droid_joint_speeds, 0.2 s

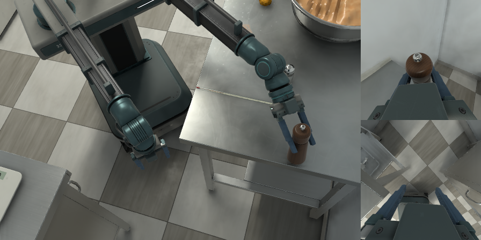R joints -6 139 113 0 -90 10, 701 -98 5, 0 0 -100, -6 -100 0, 80. L joints 12 123 151 28 -33 -33, 920 289 129, 87 -8 -48, -9 -100 0, 45. Torso joints 555. Camera 1142 -79 1093, -43 10 -90, 46 88 -12

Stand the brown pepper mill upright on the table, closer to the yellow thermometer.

[0.00, 0.000, 0.000, 0.00, 0.00, 0.00, 0.00, 0.05, -0.082, -0.083, 0.06, -0.02, -0.07, 0.56, 0.000]
